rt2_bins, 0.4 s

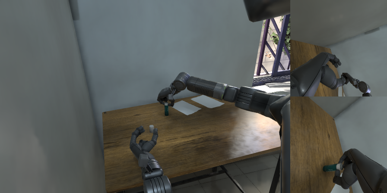R 623 -560 63, 7 -34 -94, 100 2 7, 9, tips 17 29 107, 18 62 108, 6 44 72, -10 40 64, -21 39 58. L 492 -177 158, 17 -95 28, -98 -13 15, 42, tips 15 -19 124, 23 -75 125, 6 -75 125, -10 -40 66, -22 -39 60. Camera 160 277 543, 54 -74 -40, -82 -56 -8

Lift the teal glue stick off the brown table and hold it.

0 126 134 147 128 129 130 255 128 130 128 128 126 128 128 128 125 128 128 125 129 129 126 128 128 128 128 128 128 144 128 128 128 128 128 128 128 128 128 128 128 128 128 128 128
